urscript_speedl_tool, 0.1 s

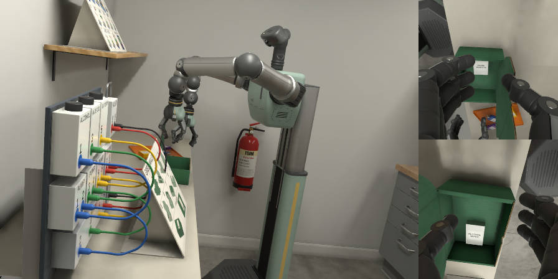R -80 446 1928, -5 100 -6, 97 6 25, 77, tips 0 -48 145, 23 46 146, 0 46 147, -23 46 147. L -118 355 1615, -1 98 19, -100 0 -2, 34, tips 0 26 145, 23 -25 146, 0 -25 146, -23 -25 147. Base. Camera 1451, 3 21 98, 99 -13 0

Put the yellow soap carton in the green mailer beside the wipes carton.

speedl(in_tool([0.253, -0.039, 0.026, 0.06, 0.02, -0.30]), a=5) # right
rq_move(98) # right
set_thumb([0.000, 0.000, 0.000]) # right
set_index([0.000, 0.000, 0.000]) # right
set_middle([0.000, 0.000, 0.000]) # right
set_ring([0.000, 0.000, 0.000]) # right
speedl(in_tool([0.000, 0.000, 0.000, 0.00, 0.00, 0.00]), a=5) # left
rq_move(187) # left
set_thumb([0.000, 0.000, 0.000]) # left
set_index([0.000, 0.000, 0.000]) # left
set_middle([0.000, 0.000, 0.000]) # left
set_ring([0.000, 0.000, 0.000]) # left
set_base([0.000, 0.000, 0.00])
